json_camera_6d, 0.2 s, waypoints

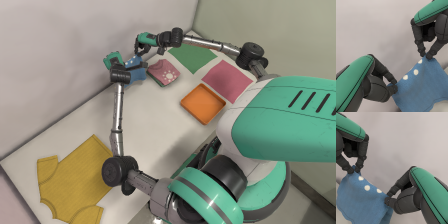R -147 -287 957, -49 39 78, -79 -58 -21, 0, tips 16 37 125, 17 52 126, 6 45 63, -10 43 56, -22 42 51. L -222 -215 917, -10 7 99, 40 92 -3, 0, tips 12 -40 124, 16 -53 126, 7 -45 63, -10 -43 56, -22 -42 51. Base. Camera 992, 10 -46 -88
{"right": {"position": [-0.147, -0.287, 0.957], "rotation": [-0.367, 0.717, -0.592, -0.791, -0.576, -0.206], "gripper": 0.000, "thumb": [0.016, 0.037, 0.125], "index": [0.017, 0.052, 0.126], "middle": [0.006, 0.045, 0.063], "ring": [-0.010, 0.043, 0.056], "little": [-0.022, 0.042, 0.051]}, "left": {"position": [-0.222, -0.215, 0.917], "rotation": [0.913, -0.389, 0.125, 0.395, 0.918, -0.026], "gripper": 0.000, "thumb": [0.012, -0.040, 0.124], "index": [0.016, -0.053, 0.126], "middle": [0.007, -0.045, 0.063], "ring": [-0.010, -0.043, 0.056], "little": [-0.022, -0.042, 0.051]}, "base": [0.000, 0.000, 0.000]}

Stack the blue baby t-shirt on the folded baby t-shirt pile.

{"right": {"position": [-0.149, -0.301, 0.964], "rotation": [-0.366, 0.719, -0.591, -0.786, -0.579, -0.217], "gripper": 0.000, "thumb": [0.019, 0.069, 0.109], "index": [0.023, 0.020, 0.108], "middle": [0.006, 0.045, 0.063], "ring": [-0.010, 0.043, 0.056], "little": [-0.021, 0.042, 0.051]}, "left": {"position": [-0.223, -0.228, 0.922], "rotation": [0.913, -0.390, 0.119, 0.394, 0.919, -0.018], "gripper": 0.000, "thumb": [0.019, -0.069, 0.109], "index": [0.023, -0.023, 0.109], "middle": [0.007, -0.045, 0.062], "ring": [-0.010, -0.044, 0.055], "little": [-0.021, -0.042, 0.051]}, "base": [0.000, 0.000, 0.000]}
